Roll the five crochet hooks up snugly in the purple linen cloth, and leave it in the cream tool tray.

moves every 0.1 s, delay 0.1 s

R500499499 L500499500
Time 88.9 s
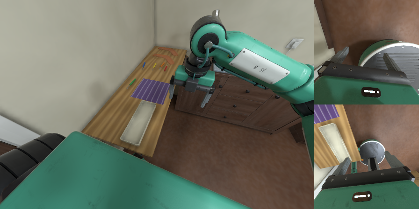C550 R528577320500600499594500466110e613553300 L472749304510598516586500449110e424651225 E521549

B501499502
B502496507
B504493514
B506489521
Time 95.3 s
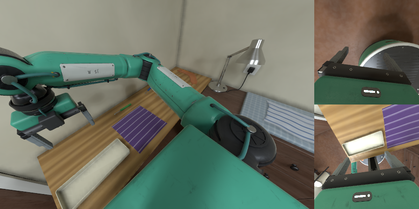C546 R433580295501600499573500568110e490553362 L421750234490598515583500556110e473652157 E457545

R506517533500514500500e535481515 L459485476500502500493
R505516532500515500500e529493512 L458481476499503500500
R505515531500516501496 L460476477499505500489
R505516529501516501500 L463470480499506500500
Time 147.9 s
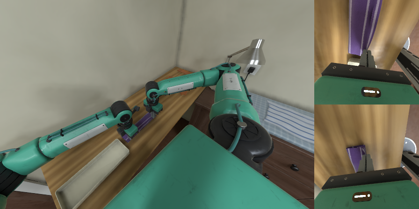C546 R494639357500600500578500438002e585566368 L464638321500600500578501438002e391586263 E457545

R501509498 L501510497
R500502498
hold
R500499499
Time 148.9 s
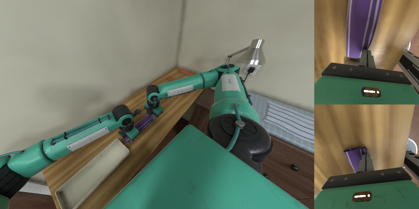C546 R494643357499600500578501438002e585568367 L464642321500600500578500438002e392589263 E457545

hold
hold
hold
hold
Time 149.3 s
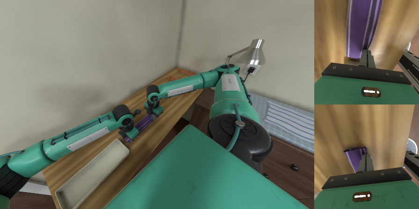C546 R494643357499600500578501438002e585568367 L464642321500600500578500438002e392589263 E457545

hold
hold
hold
hold
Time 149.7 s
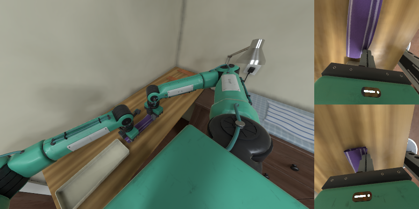C546 R494643357499600500578501438002e585568367 L464642321500600500578500438002e392589263 E457545

hold
hold
hold
hold
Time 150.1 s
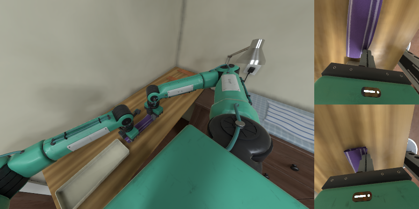C546 R494643357499600500578501438002e585568367 L464642321500600500578500438002e392589263 E457545

hold
hold
hold
hold
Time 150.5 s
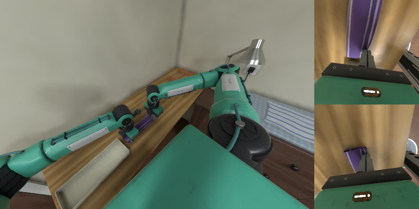C546 R494643357499600500578501438002e585568367 L464642321500600500578500438002e392589263 E457545

hold
hold
hold
hold
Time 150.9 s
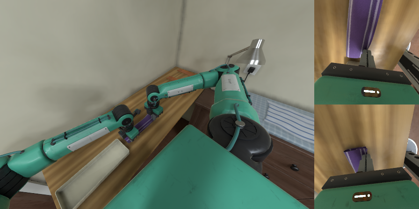C546 R494643357499600500578501438002e585568367 L464642321500600500578500438002e392589263 E457545

hold
hold
hold
hold
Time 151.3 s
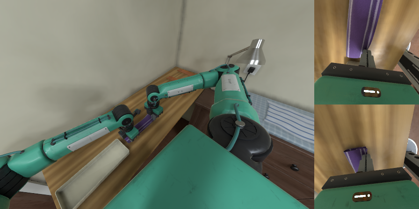C546 R494643357499600500578501438002e585568367 L464642321500600500578500438002e392589263 E457545

hold
hold
hold
hold
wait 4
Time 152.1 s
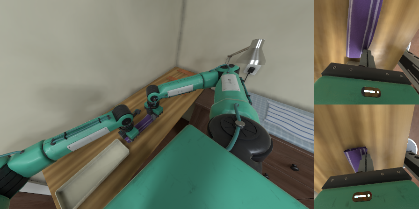C546 R494643357499600500578501438002e585568367 L464642321500600500578500438002e392589263 E457545

hold
hold
hold
hold
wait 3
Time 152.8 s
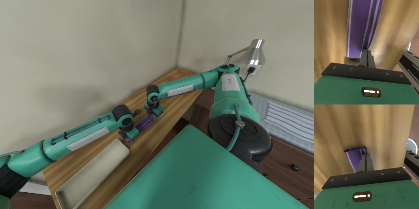C546 R494643357499600500578501438002e585568367 L464642321500600500578500438002e392589263 E457545

hold
hold
hold
hold
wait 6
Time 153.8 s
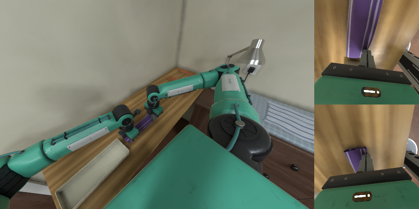C546 R494643357499600500578501438002e585568367 L464642321500600500578500438002e392589263 E457545

hold
hold
hold
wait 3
R500499499500500500516 L500499499500500500516
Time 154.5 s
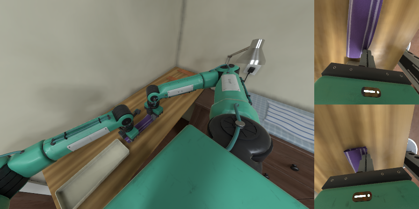C546 R494643357499600500578501438002e585568367 L464642321500600500578500438002e392589263 E457545

hold
hold
hold
R500492499
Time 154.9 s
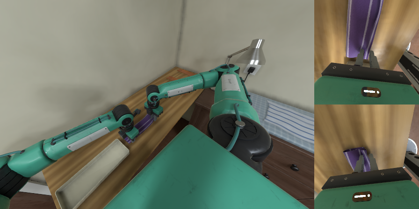C546 R494643357499600500578500438018e585568367 L464642321500600500578500438018e392589263 E457545

R501476499
R505464504500500500504
R512460513
R520464523500501499509 L501493500
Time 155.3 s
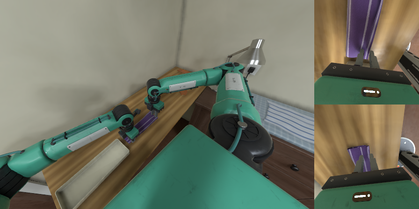C546 R496632359499600500578501438022e587565366 L464642321500600500578500438018e392589263 E457545

R527473531 L502479503
R529482534 L505472513500500500537
R528487533 L511478529
R524490528 L514487538500500500540
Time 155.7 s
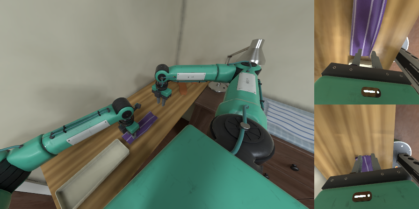C546 R509620375500600500578500437028e600561359 L466633328500600500578500438052e396584268 E457545

R520493523 L514494538500500500528
R513495515500500499503 L512499533
R506496505 L510502526
R501497500501500500500 L506502517
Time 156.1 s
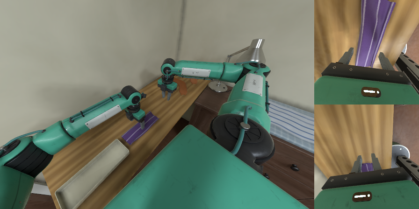C546 R514619382501600499578499437031e603561356 L471632342500600499578500438080e405582274 E457545

R499499498 L502501507
R499499498
hold
hold
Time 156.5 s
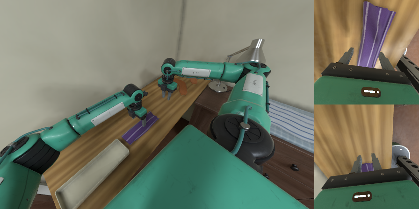C546 R515618382500600500578500437031e604561356 L472632345500600500578500438080e409582277 E457545

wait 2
L500507499
L500515499500500500496e502504500
L500519499
L500517499
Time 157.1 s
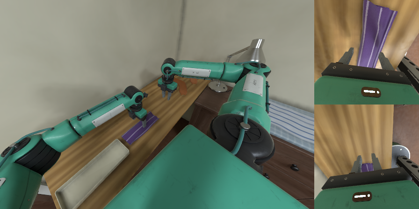C546 R514618382500600500578500437031e604561356 L472636345500600500578500438076e409583276 E457545

L501514498
L500511498
L500507499
L500502500500500500484
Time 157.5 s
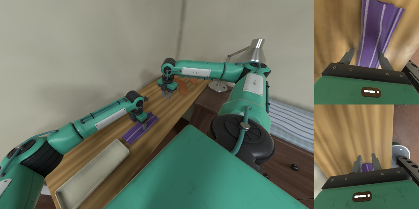C546 R514618382500600500578500437031e604561356 L472643345500600500578500438076e410586276 E457545

L500500499
L500499498501500500485
hold
L500499499
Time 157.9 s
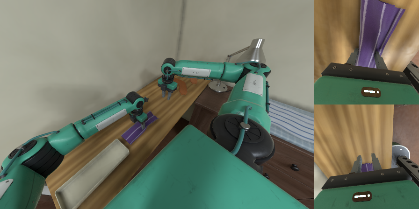C546 R514618382500600500578500437031e604561356 L472644345500600500578500438047e410586276 E457545

hold
hold
L500499499
hold
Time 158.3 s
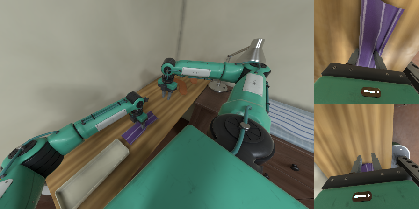C546 R514618382500600500578500437031e604561356 L472644345500600500578500438047e410586276 E457545

hold
L500499498500500500494
hold
L500499499500500500494
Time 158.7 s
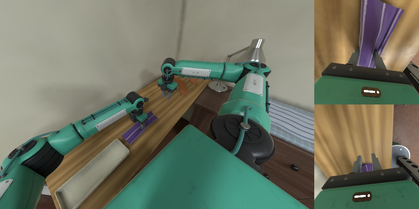C546 R514618382500600500578500437031e604561356 L472644345500600500578500438042e410586276 E457545

hold
L500500499500500500494
L499500498
L499499499500500500494
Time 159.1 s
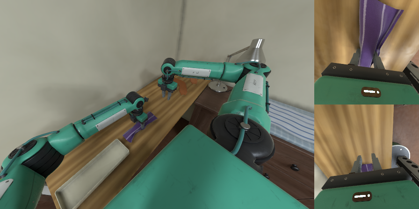C546 R514618382500600500578500437031e604561356 L472644345500600500578500438039e410586276 E457545

L500496500
L500485499
L499473498
L495464492
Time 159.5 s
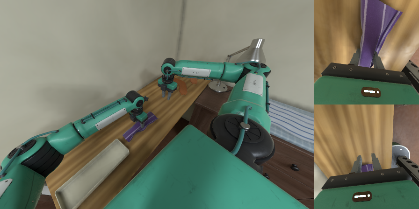C546 R514618382500600500578500437031e604561356 L472641345500600500578500438039e410585276 E457545

L489462484
L480474472
L473489462e464496479
L470496458
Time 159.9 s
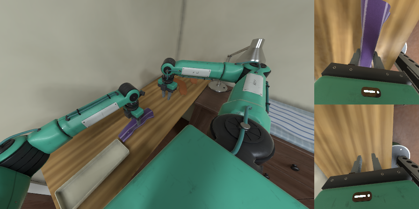C546 R514618382500600500578500437031e604561356 L466627336500600500578500438038e397580270 E457545

L469498457
L470500458
L471500458
L470500457499499500500
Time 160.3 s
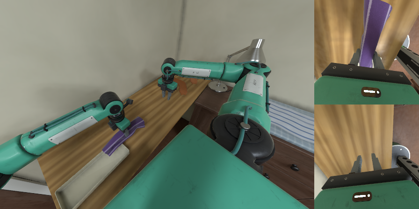C546 R515618382500600500578500437031e604561356 L455626320500600501578500438038e385581259 E457545

L469500456
L470500457
L470500458
L471500458e475497457
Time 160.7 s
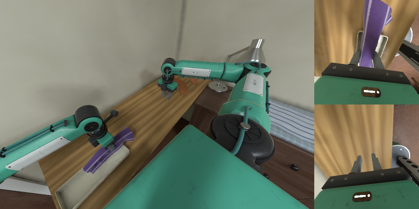C546 R515618382500600500578500437031e604561356 L442627302500600500579500438038e371582242 E457545

L473503461e478498457
L480513470e486504466
L488522481
L494523492
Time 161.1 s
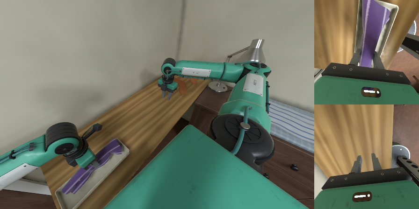C546 R515618382500600500578500437031e604561357 L431629286500600500579500438038e362582224 E457545

L499520497
L504516496
L506513494
L506510493
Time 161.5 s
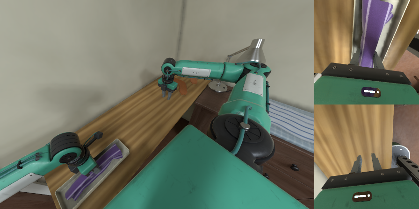C546 R515618382500600500578500437031e604561356 L430638284500600499579500438038e363587221 E457545

L504506495
L502504497
L501503499500500500517
L500501499
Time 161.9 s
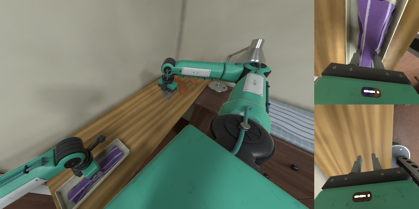C546 R515618382500600500578500437031e604561356 L432642282500600499579500438038e363590220 E457545

hold
hold
hold
hold
hold
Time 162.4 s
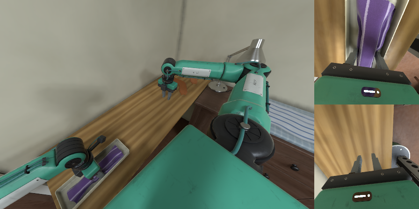C546 R515618382500600500578500437031e604561356 L432643282500600499579500438055e363590220 E457545

hold
L500489499
L500477499
L502466497
